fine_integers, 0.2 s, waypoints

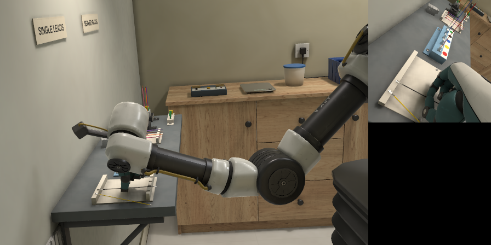R 584 -287 863, 14 -1 -99, -9 -100 0, 0, tips 18 40 106, 19 51 108, 6 44 69, -10 40 61, -21 39 55. Base. Camera 486 580 1267, -5 -96 -28, -99 8 -7
58430,-28721,86310,31245,-1456,2205,0,1763,4019,10620,1920,5106,10768,650,4365,6863,-963,4008,6098,-2064,3946,5535,0,0,0

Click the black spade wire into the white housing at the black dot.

58434,-28956,87115,31466,-796,1992,0,1768,4303,10491,2021,4711,10556,647,4361,6665,-966,4011,5884,-2073,3920,5394,-1,-3,2
